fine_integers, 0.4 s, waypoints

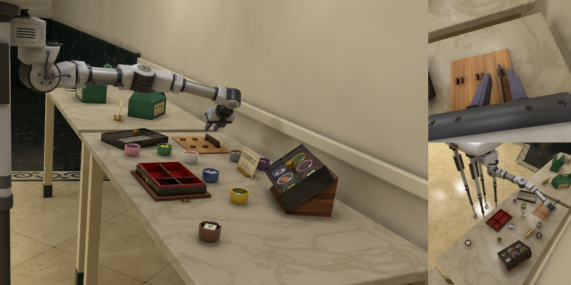R 957 128 70, 3 70 -71, 100 -4 0, 30. Base. Camera -16 -1669 543, 47 85 -25, 88 -46 11
95686,12801,7004,-18078,-17275,-7401,2997,0,0,0

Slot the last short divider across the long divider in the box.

95632,12627,3480,-18038,-17281,-7524,2997,-7,-6,0
